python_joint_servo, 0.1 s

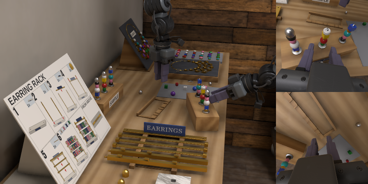R joints 64 12 -107 78 -63 -20 109, 404 -39 112, 0 0 -100, 73 -68 0, 24. L joints -51 4 -18 101 4 9 -11, 208 93 93, 83 -26 -50, -30 -95 0, 40. Torso joints 701. Base. Camera 364 1515 655, 8 -93 -36, -100 -9 1
right.servo_j([1.120, 0.201, -1.875, 1.362, -1.092, -0.348, 1.894])
right.gripper.move(0.024)
left.servo_j([-0.885, 0.068, -0.323, 1.754, 0.063, 0.165, -0.192])
left.gripper.move(0.040)
torso.move(0.701)
base.move(0.000, 0.000, 0.000)

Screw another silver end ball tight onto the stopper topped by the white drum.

right.servo_j([1.128, 0.235, -1.920, 1.256, -1.008, -0.272, 1.647])
left.servo_j([-0.812, 0.041, -0.328, 1.703, 0.064, 0.137, -0.195])
